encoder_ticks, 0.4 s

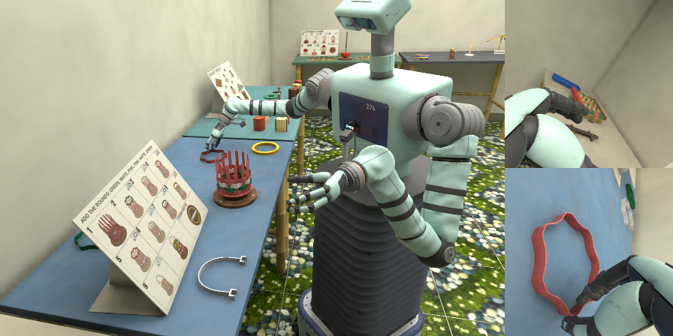R joints -18 54 40 80 107 -73 -63, 305 -683 32, 21 -34 -92, 85 53 0, 26, tips 18 25 105, 18 53 105, 3 73 105. L joints 22 18 -5 142 18 -86 130, 503 199 295, 80 -58 -15, -58 -81 -3, 81, tips 13 10 103, 18 -89 104, 3 -89 105. Torso joints 233. Base. Camera 841 657 641, -43 -78 -46, -86 50 -5
1846,2657,2506,2954,3269,1222,1333,26,18,25,105,18,53,105,3,73,105,2299,2249,1997,3660,2258,1071,3528,81,13,10,103,18,-89,104,3,-89,105,233,0,0,2048

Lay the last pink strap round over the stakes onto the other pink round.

1860,2641,2495,2937,3256,1232,1309,26,18,24,105,18,53,105,3,74,105,2298,2250,1997,3660,2257,1071,3528,81,13,10,103,18,-89,104,3,-89,105,233,0,0,2048
